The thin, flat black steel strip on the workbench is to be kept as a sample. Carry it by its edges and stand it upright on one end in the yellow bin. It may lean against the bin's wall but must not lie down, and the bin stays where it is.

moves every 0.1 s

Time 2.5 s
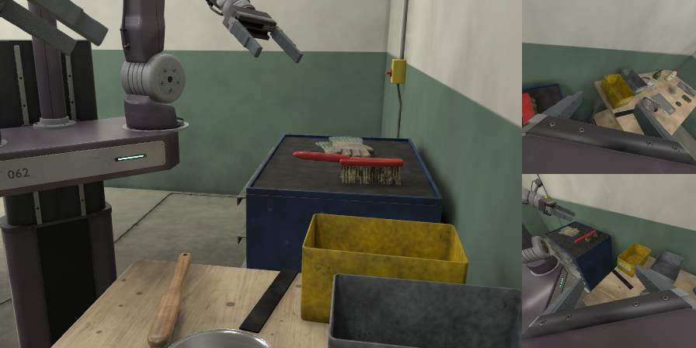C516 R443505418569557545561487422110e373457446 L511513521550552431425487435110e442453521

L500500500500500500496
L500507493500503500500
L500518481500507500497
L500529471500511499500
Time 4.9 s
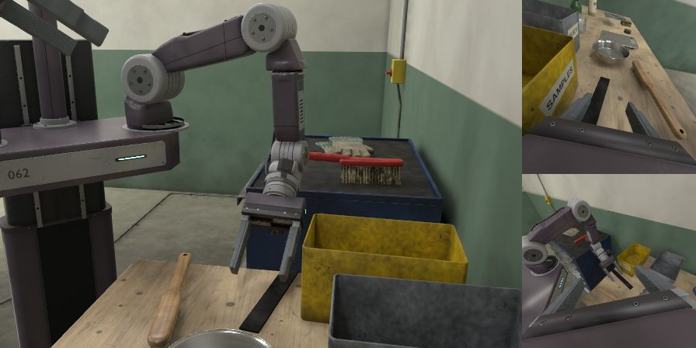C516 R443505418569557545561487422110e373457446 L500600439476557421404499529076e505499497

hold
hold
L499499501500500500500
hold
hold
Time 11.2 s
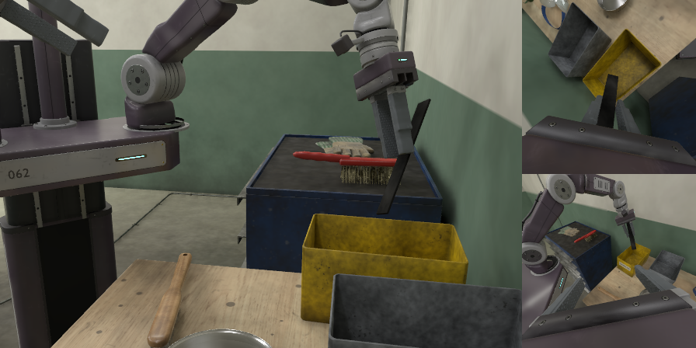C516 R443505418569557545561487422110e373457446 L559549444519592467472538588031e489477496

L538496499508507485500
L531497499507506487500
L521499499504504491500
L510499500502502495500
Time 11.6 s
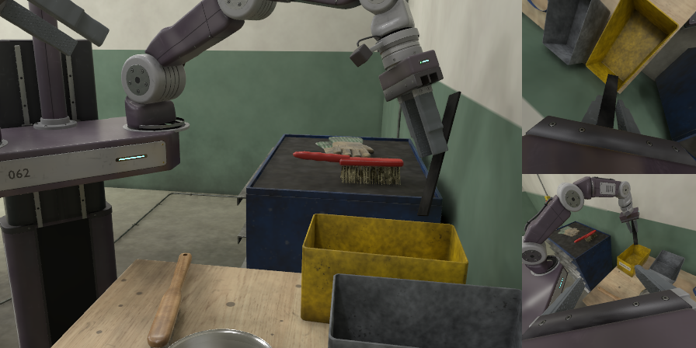C516 R443505418569557545561487422110e373457446 L572548443531591473484533593031e494484493

hold
L499498500
hold
hold
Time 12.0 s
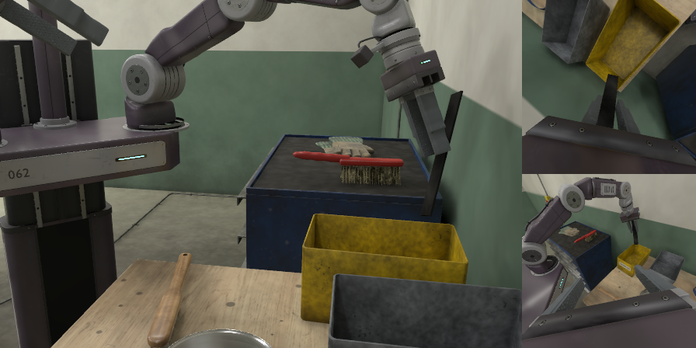C516 R443505418569557545561487422110e373457446 L572548443532591473485533593031e494485492

L498506494502503498500
L497514487505506495500
L497521482508509493500
L498525481510510492500
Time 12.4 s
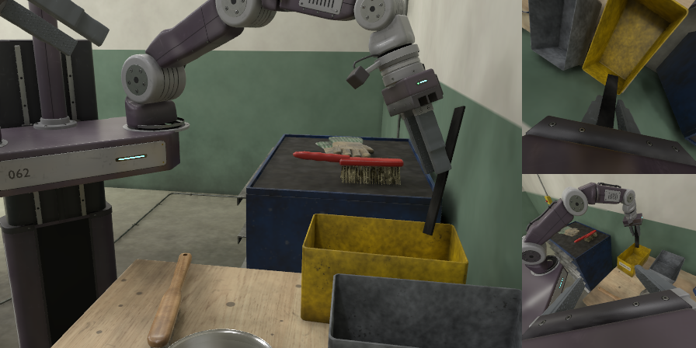C516 R443505418569557545561487422110e373457446 L572556437536591478496525597031e494487488

L499528482510510491500
L500530485509511491500
L501532489509511492500
L503532492509510492500
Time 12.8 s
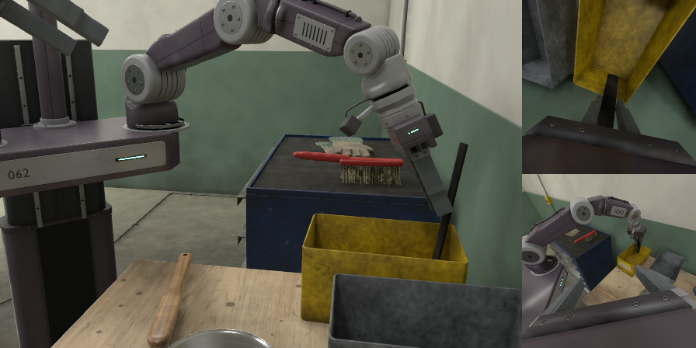C516 R443505418569557545561487422110e373457446 L573570431544588485514510599031e494495481

L504530495508508493500
L504526497506506495500
L503519499504504497500
L502512501502503498500
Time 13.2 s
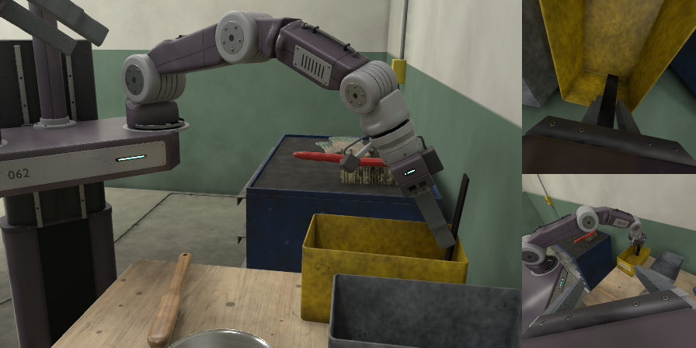C516 R443505418569557545561487422110e373457446 L575580429549587488522501598031e494503477

L500505501
hold
hold
hold
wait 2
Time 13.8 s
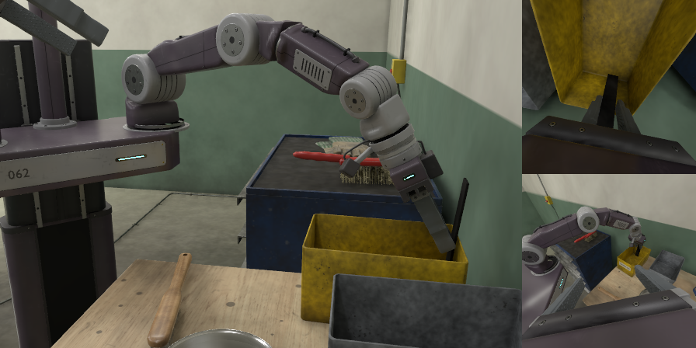C516 R443505418569557545561487422110e373457446 L575582429549586488523500597031e495504477

L499500501500500499500
L499502501
L499503501
L499504501
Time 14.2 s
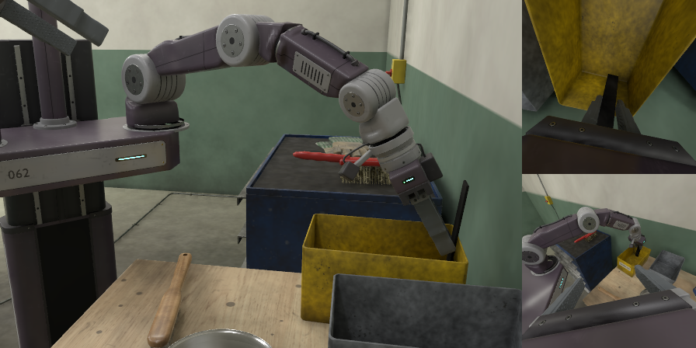C516 R443505418569557545561487422110e373457446 L575583430550586488523500597031e495504477

L498498501
hold
hold
hold
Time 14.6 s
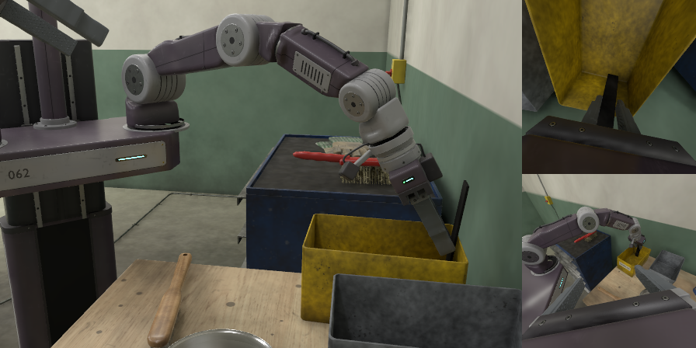C516 R443505418569557545561487422110e373457446 L575583430549586488523500597031e495504477

hold
hold
L499499501500500500521
hold
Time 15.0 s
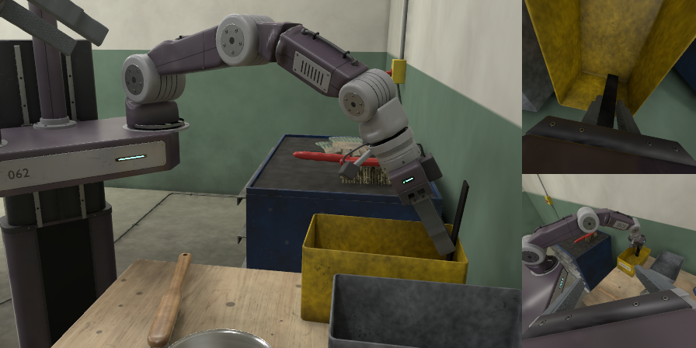C516 R443505418569557545561487422110e373457446 L575583430549586488523500597032e495504477

hold
hold
L498497501
L493489502499500499500
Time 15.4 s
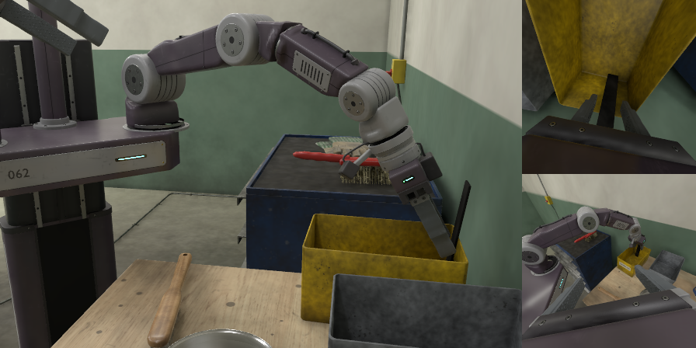C516 R443505418569557545561487422110e373457446 L575582430549586488523500597052e495504477

L486480503498501498500
L480469505496502496500
L476462507494503495500
L476457508493503495500
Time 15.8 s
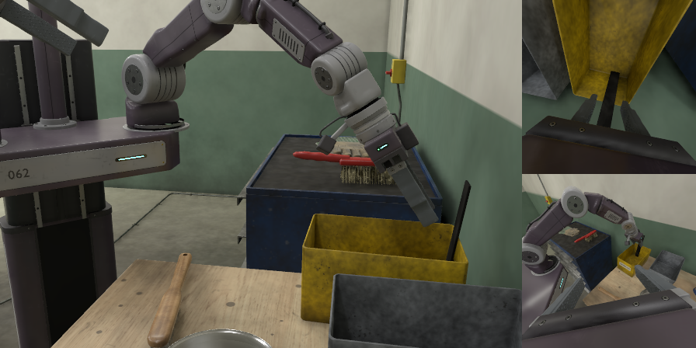C516 R443505418569557545561487422110e373457446 L566568432554582480526506596052e488486481

L477456508493503495500
L479455508493503494500
L482457508494503494500
L486465507495502496500
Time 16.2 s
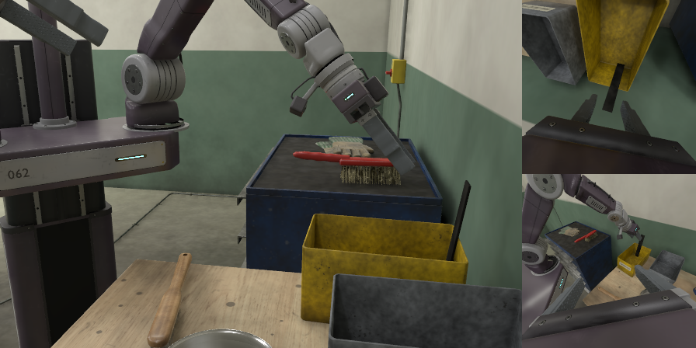C516 R443505418569557545561487422110e373457446 L558550435560574470532513594052e476469491

L490475505496502497500
L495487503
hold
hold
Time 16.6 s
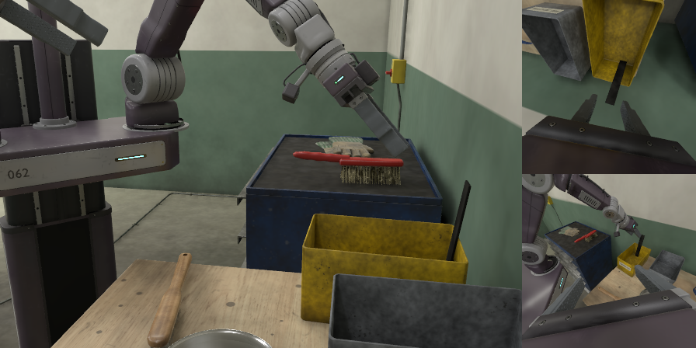C516 R443505418569557545561487422110e373457446 L556545435561572467533514593052e473465495

hold
hold
hold
hold
hold
